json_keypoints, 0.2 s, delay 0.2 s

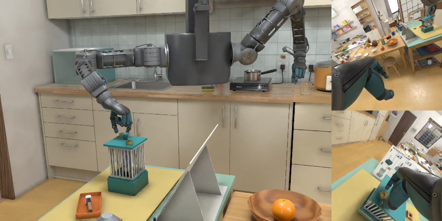R 468 -395 242, -1 0 -100, 37 93 0, 19, tips 15 23 124, 15 70 126, 7 43 68, -10 41 60. L -17 546 332, -2 -17 -98, -99 17 0, 23, tips 15 -20 124, 15 -73 125, 7 -43 74, -10 -40 66. Base. Camera 1837 -311 644, -97 7 -23, 8 100 -3
{"right": {"points": [468.7, -394.8, 362.3, 460.8, -412.6, 242.4, 475.0, -376.4, 242.3], "thumb": [14.8, 23.0, 124.5], "index": [15.4, 70.3, 125.7], "middle": [6.9, 43.4, 67.9], "ring": [-9.9, 41.2, 59.5]}, "left": {"points": [-14.3, 566.2, 450.0, -38.6, 549.2, 331.8, 4.0, 542.0, 332.0], "thumb": [15.0, -19.9, 124.4], "index": [15.2, -73.0, 125.4], "middle": [6.6, -43.4, 73.6], "ring": [-9.8, -40.4, 66.0]}, "base": [0.0, 0.0, 0.000]}

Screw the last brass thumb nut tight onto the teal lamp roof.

{"right": {"points": [468.7, -393.8, 364.7, 478.4, -409.7, 244.6, 457.8, -377.0, 244.8], "thumb": [15.0, 22.9, 124.5], "index": [15.4, 70.7, 125.7], "middle": [5.8, 43.4, 72.7], "ring": [-9.9, 40.2, 64.9]}, "left": {"points": [-14.4, 566.3, 450.1, -38.7, 549.3, 331.8, 4.1, 542.1, 332.0], "thumb": [14.6, -19.8, 124.4], "index": [15.1, -73.1, 124.8], "middle": [6.6, -43.2, 73.2], "ring": [-10.4, -40.1, 65.7]}}
